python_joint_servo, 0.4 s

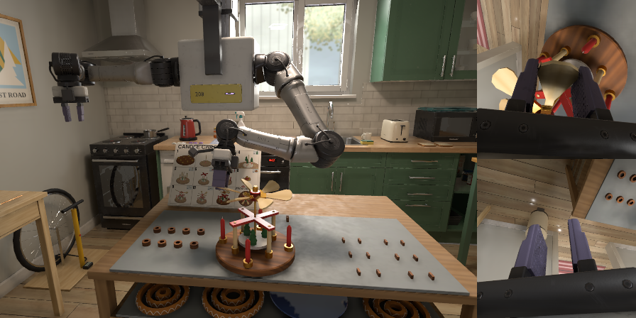R joints 80 91 -78 130 91 -91 10, 340 -430 1288, 1 0 -100, -48 87 0, 28. L joints 33 32 -73 130 13 -98 171, 372 85 1084, 49 -3 -87, -87 -6 -49, 41. Torso joints 592. Base. Camera 1160 301 1360, -95 -19 -23, -19 98 -1
right.servo_j([1.402, 1.589, -1.368, 2.260, 1.594, -1.588, 0.166])
right.gripper.move(0.028)
left.servo_j([0.584, 0.556, -1.275, 2.260, 0.233, -1.710, 2.987])
left.gripper.move(0.041)
torso.move(0.592)
base.move(0.000, 0.000, 0.000)

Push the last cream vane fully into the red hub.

left.servo_j([0.573, 0.565, -1.262, 2.263, 0.232, -1.704, 2.974])
left.gripper.move(0.031)
